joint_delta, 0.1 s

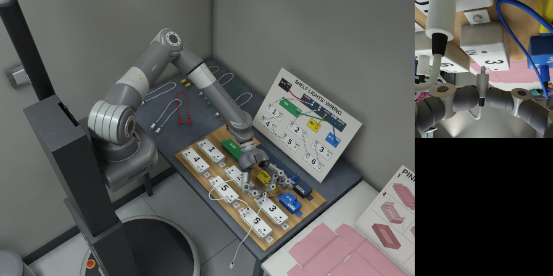R joints -34 85 -54 111 12 25 2, 446 -329 912, -20 -78 -59, 96 -27 3, 6, tips 0 -17 159, 30 94 177, 0 12 161, -30 94 176. Torso joints 906. Base. Camera -218 -824 2187, 40 51 -76, 78 -62 0

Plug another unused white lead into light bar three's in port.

R506496502498498500495494t500509495i500500500m500486492r500501500 B500500500
